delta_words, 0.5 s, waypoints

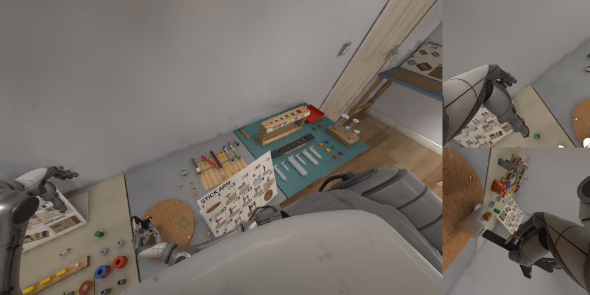R -318 700 114, -52 17 83, -85 -3 -53, 15, tips 16 33 134, 25 64 135, 6 64 135, -12 46 60. L -507 476 189, 0 100 0, 40 0 -91, 104, tips 9 10 133, 25 -112 135, 6 -113 135, -11 -113 131. Base. Head -24 52. Camera 851, 0 79 61, 100 0 0

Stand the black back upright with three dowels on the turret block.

R left 1 down 2 near 1 tipaway 4 cw 1 tipleft 1 close 15t498520493i498491497m500491496r500500500 L right 0 tipaway 0 B500500500
